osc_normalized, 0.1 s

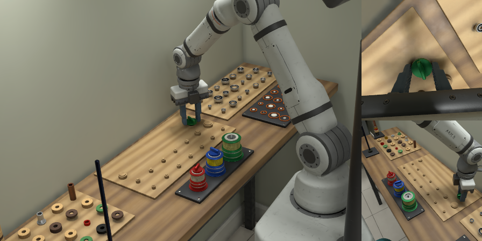R 563 -167 27, 1 0 -100, -59 -81 0, 37. Camera -362 1234 994, 49 -71 -50, -84 -53 -7

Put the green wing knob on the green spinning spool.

[0.000, 0.000, 0.025, 0.000, 0.000, 0.000, 0.39]
